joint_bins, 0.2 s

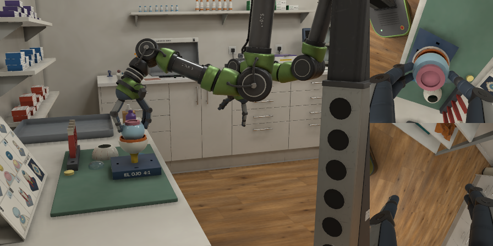R joints 0 7 88 0 -110 0, 538 -221 59, 42 0 -91, 91 0 42, 126, tips 0 -75 146, 12 74 147, -12 74 147. L joints 32 -3 115 -28 -83 -137, 396 473 163, 0 0 -100, 21 98 0, 64, tips 0 41 145, 12 -41 147, -12 -40 146. Torso joints 789. Base. Camera -560 1181 448, 69 -68 -23, -71 -71 -2

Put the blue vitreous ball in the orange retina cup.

128 128 128 128 128 128 255 128 128 128 128 128 128 128 128 128 128 127 126 128 130 129 100 128 128 128 128 128 128 128 128 128 128 128 128 128
